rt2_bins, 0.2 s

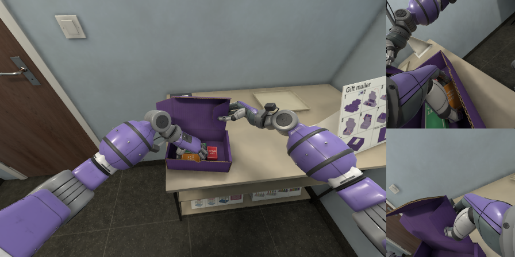R 603 -61 971, -2 90 -43, 100 3 0, 13, tips 16 32 123, 21 61 124, 4 61 124, -13 59 122. L 479 45 838, 1 0 -100, -3 100 0, 71, tips 16 -4 124, 21 -90 125, 4 -90 124, -12 -90 121. Base. Camera 149 7 1357, 70 6 -72, 9 -100 0

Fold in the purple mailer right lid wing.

0 128 128 128 128 128 128 255 128 130 128 127 126 128 128 127 129 128 127 128 128 128 128 128 128 128 107 128 128 128 128 128 128 128 128 128 128 128 128 128 128 128
